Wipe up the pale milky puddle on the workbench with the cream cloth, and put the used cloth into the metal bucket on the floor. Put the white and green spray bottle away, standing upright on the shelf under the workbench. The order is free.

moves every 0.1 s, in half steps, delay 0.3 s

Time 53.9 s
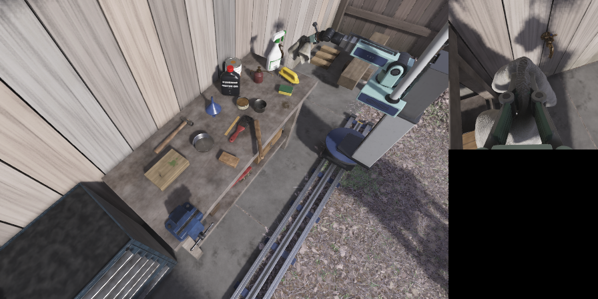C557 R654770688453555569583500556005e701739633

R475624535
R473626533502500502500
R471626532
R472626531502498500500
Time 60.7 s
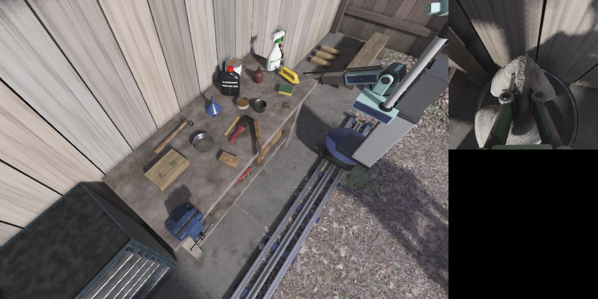C557 R622923725427559535543500590005e678875690

hold
hold
hold
hold
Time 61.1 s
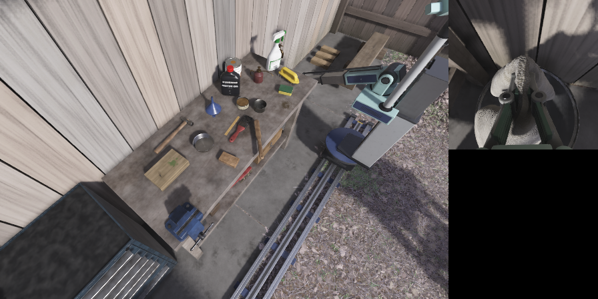C557 R622923725427559535543500590005e678875690

hold
hold
R502524500497498494500
R506552503494498487500
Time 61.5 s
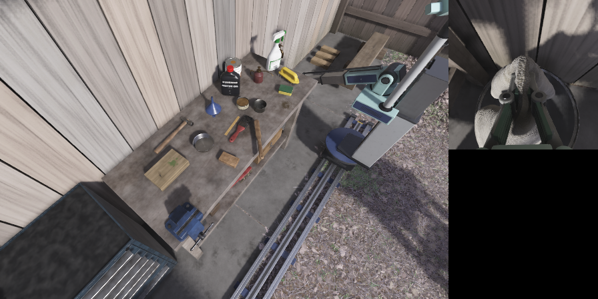C557 R622923725427559535543500590005e678875690

R507590505491498479500
R509614507487498474500
R507630505486498472500
R507634505488498472500
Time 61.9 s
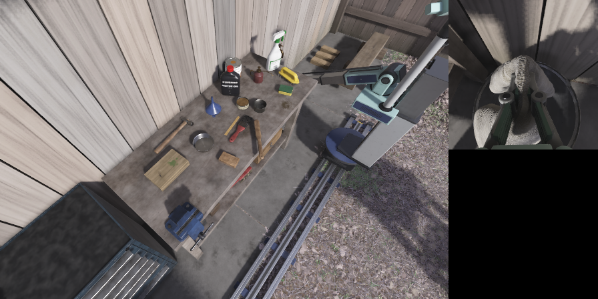C557 R622928725430563533543500590005e677877691

R505634505489498474500
R506634503489498476500
R504634503491498479500
R502630502492498483500
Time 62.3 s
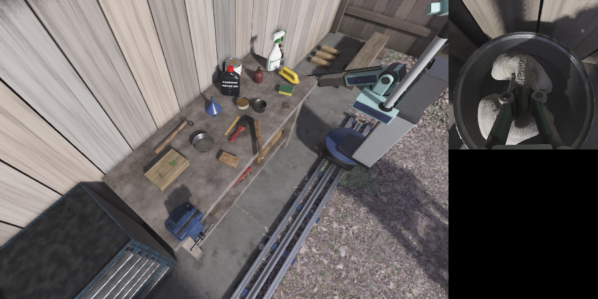C557 R624950726440575527542500591005e672890695

R500624502494498485500
R498610502495500489500
R498596500495500489500
R500580500
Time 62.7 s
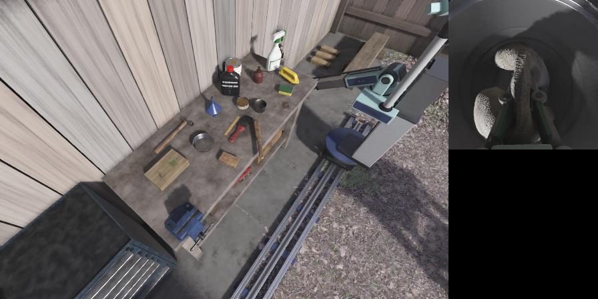C557 R624971726449583523541500591005e667908699

R500560500497498494500
R500544500499500496540
R500526500498500498540
R500512500500500500540
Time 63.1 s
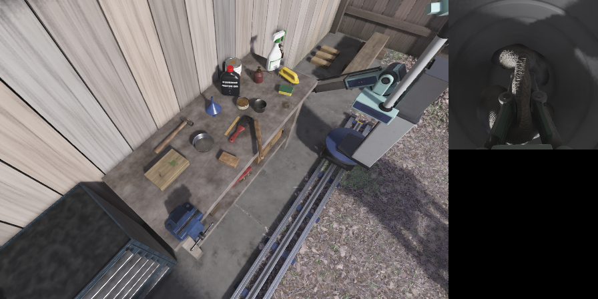C557 R624990727454587521542500591005e663923701

R500502500500500500540
R500498500500500500540
R500498500500500500540
R500500500500500500540
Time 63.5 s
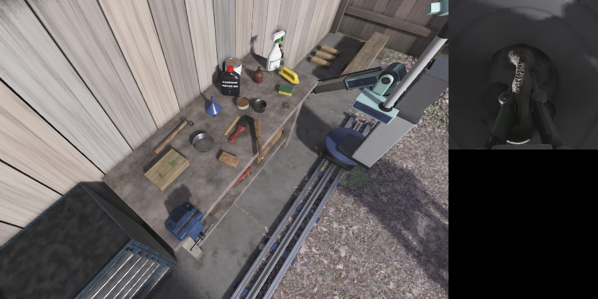C557 R624995727456587520542500591005e662928702

R500500500500500500540
R500500500500500500539
hold
R500500500
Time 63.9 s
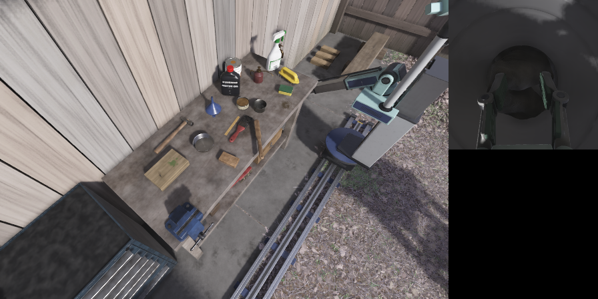C557 R624994727456587521542500591051e662928702

hold
hold
hold
hold
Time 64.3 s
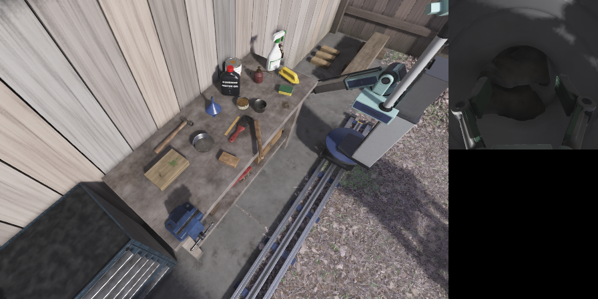C557 R624994727456587521542500591084e662928702

hold
R500476500500498502500
R500448498501498504500
R500410498503496508500
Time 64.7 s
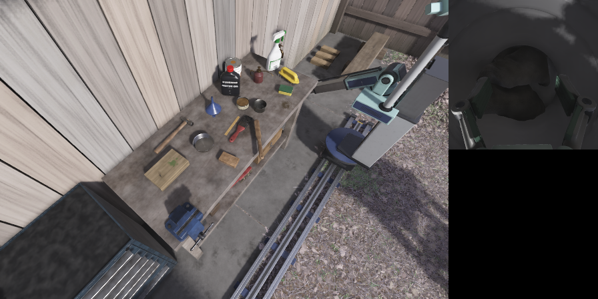C557 R624994727456587521542500591084e662928702

R501388496505496511500
R500374498506494513500
R501368496506494515500
R501370494506494515500
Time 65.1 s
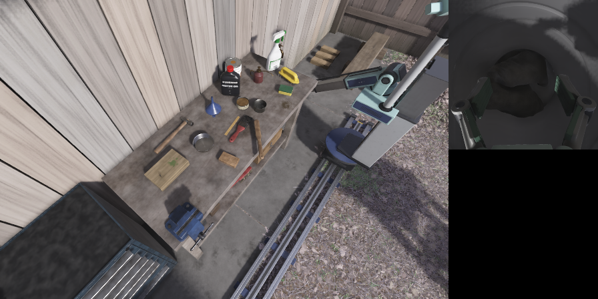C557 R624985726453586521541500591084e664922701

R501368494504494515500
R501370492504494513500
R501370492505494511500
R500370488505492511500
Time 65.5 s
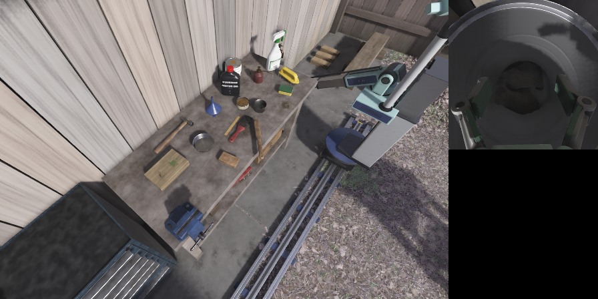C557 R624965726446581522538500593084e668903699

R500370486503490510500
R500370484503490510500
R500370482501490508500
R499372480501488508500
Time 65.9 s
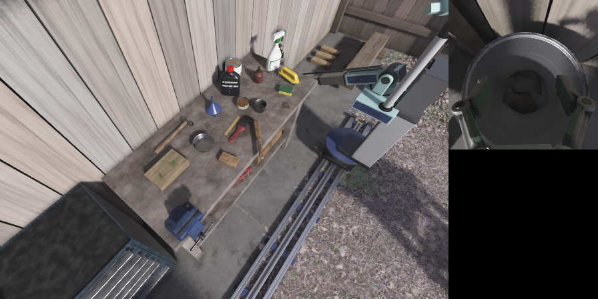C557 R624939724439576521533500594084e673884697

R499370478501488506500
R499372476501488506500
R499372476501488506500
R499372476499486506500
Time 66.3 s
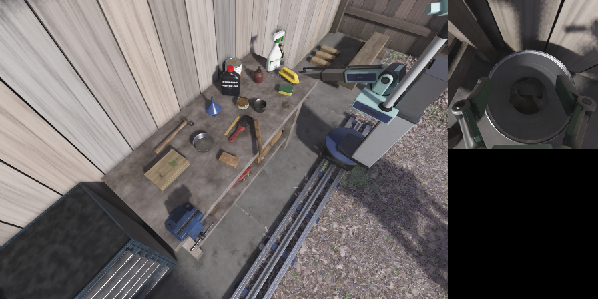C557 R624919721434573518528501596084e676865695

R499372476499486506500
R499372476499486506500
R499372474501488506500
R499372474501488506500
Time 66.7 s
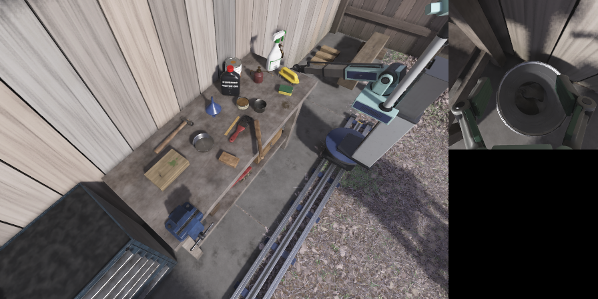C557 R624893717430571513520501598084e679845692

R499372474501488506500
R499372474499486506500
R499372476499486506500
R501372476499486506500
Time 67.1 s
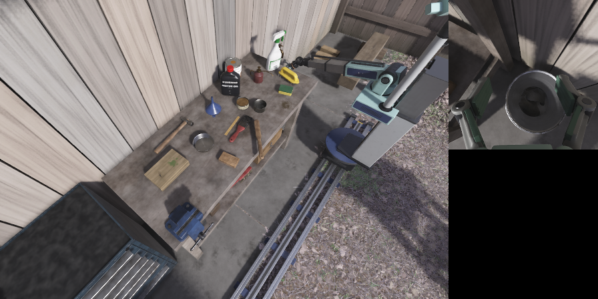C557 R624874713428569508513502599084e681826690

R501372476501486506500
R499372474501486506500
R499372474499486506500
R499372474499488506500
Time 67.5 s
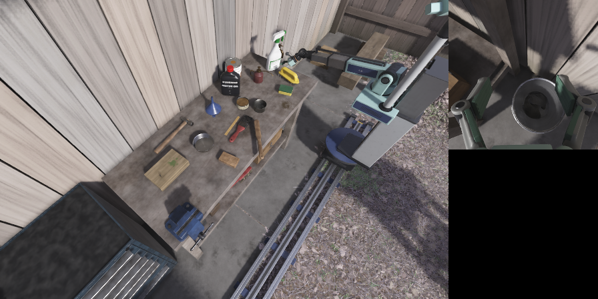C557 R624851708425566502505502600084e683808689

R499372474499488506500
R498374471499486506500
R496374471499486506500
R494374469499486506500
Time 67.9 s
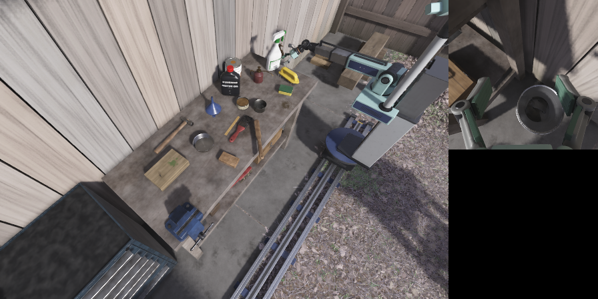C557 R624826703423564496496502600084e685789687

R492374467499486506500
R491374464499486506500
R491374462499486506500
R489376462499484504500
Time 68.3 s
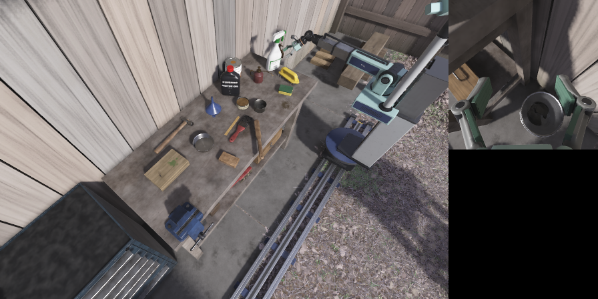C557 R624804698422561489488502599084e685771686

R487376460499484504500
R484378457499484504500
R484378455499486504500
R482378453499486504500
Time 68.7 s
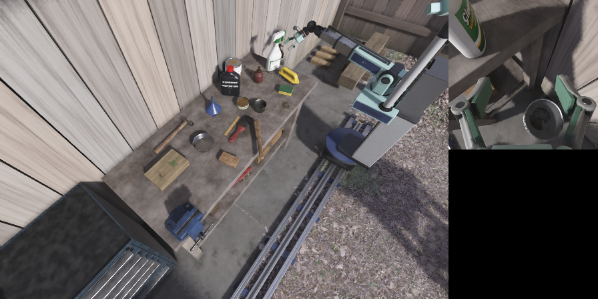C557 R622782691421559482479501598084e684754683

R480380453499484504500
R478382451499484504500
R477382448499484504500
R475382446497484504500
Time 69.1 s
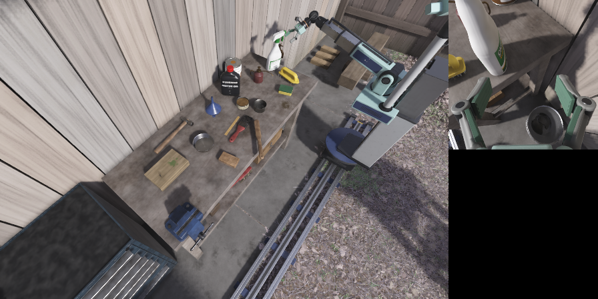C557 R619760684422558476471501596084e681736681

R475384444497484504500
R473386444497484504500
R473390444499484504500
R478408453500486502500
